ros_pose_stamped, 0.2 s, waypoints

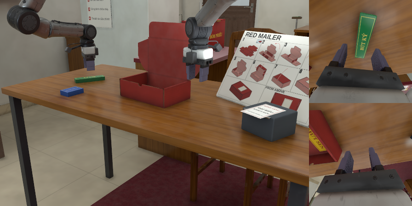R 278 -303 932, 0 0 -100, 25 -97 0, 43. L 122 350 876, 0 0 -100, 19 98 0, 65. Base. Camera -450 -1162 1208, 51 80 -32, 84 -54 -1
right_pose: {position: {x: 0.2784, y: -0.3030, z: 0.9317}, orientation: {x: -0.992, y: -0.125, z: -0.001, w: 0.000}}
right_gripper: {position: 0.0435}
left_pose: {position: {x: 0.1221, y: 0.3503, z: 0.8760}, orientation: {x: -0.097, y: -0.995, z: 0.001, w: 0.002}}
left_gripper: {position: 0.0653}
base: {forward: 0.0000, left: 0.0000, turn_left: 0.000}

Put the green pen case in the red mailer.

right_pose: {position: {x: 0.2783, y: -0.3034, z: 0.9317}, orientation: {x: -0.992, y: -0.125, z: -0.001, w: 0.000}}
left_pose: {position: {x: 0.1215, y: 0.3557, z: 0.8745}, orientation: {x: -0.078, y: -0.997, z: 0.002, w: 0.001}}
